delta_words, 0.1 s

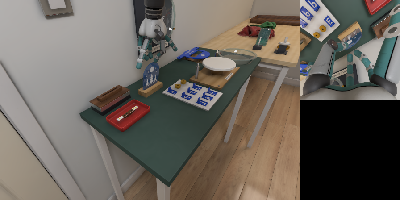R -5 231 632, -9 99 8, -74 -12 66, 24, tips 0 -20 147, 113 -37 129, 12 16 147, -12 16 147, -112 -37 129. Camera 398, -3 57 82, 100 5 0

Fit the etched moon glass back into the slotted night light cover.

R left 1 down 13 away 1 close 2t500502500i500500500m499499500r501498500l500500500
